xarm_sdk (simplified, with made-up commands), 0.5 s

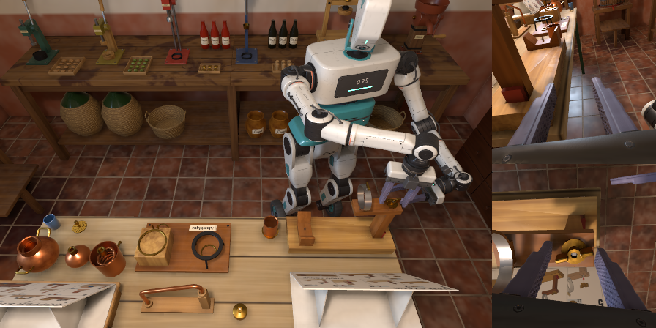R 553 -45 258, 1 0 -100, 44 90 0, 62. L 450 78 105, -18 -95 -27, -98 19 -3, 52. Base. Camera 1001 -664 1113, -65 16 -75, 25 97 -1
right.set_servo_cartesian([553.3, -44.9, 258.3, 179.8, 0.4, 154.0])
right.set_gripper_position(410)
left.set_servo_cartesian([450.4, 77.8, 105.3, -174.0, -74.3, -106.9])
left.set_gripper_position(343)
base.move(0.0, 0.0, 0.0)

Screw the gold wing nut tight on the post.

right.set_servo_cartesian([553.4, -45.4, 258.2, 179.8, 0.4, 176.5])
right.set_gripper_position(145)
left.set_servo_cartesian([450.4, 77.7, 105.3, -174.0, -74.2, -106.9])
base.move(-0.1, 0.0, 0.0)
